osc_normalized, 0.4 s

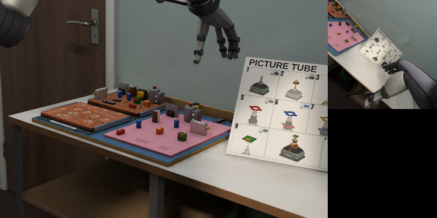R 367 -486 350, 0 0 -100, 100 0 0, 81, tips 13 -10 103, 18 89 104, 3 90 105, -11 90 102. Base. Camera -489 -1149 550, 70 65 -28, 69 -73 3

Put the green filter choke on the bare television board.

[0.012, 0.003, -0.003, 0.000, 0.000, 0.000, -1.00, 0.000, 0.000, 0.000, 0.000, 0.000, 0.000, 0.000, 0.000, 0.000, 0.000, 0.000, 0.000, 0.344, 0.161, 0.264]
